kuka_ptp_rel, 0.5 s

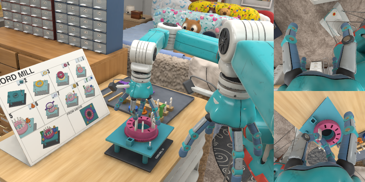R joints 79 64 -62 117 -86 91 13, 421 -222 893, 4 3 -100, -55 -84 -4, 7, tips 0 -9 124, 78 0 121, 0 11 123, -75 0 122. L joints 106 62 -58 126 -57 99 3, 304 160 1045, 0 0 -100, 0 -100 0, 126, tips 0 73 123, 73 0 123, 0 -73 123, -73 0 123. Torso joints 337. Base. Camera 520 581 1380, -10 -89 -44, -99 9 5

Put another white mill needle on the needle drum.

R: PTP_REL {A1 -2.37, A2 -0.56, A3 -1.30, A4 0.34, A5 -2.91, A6 -1.90, A7 0.03}
R: GRIP(0.0)
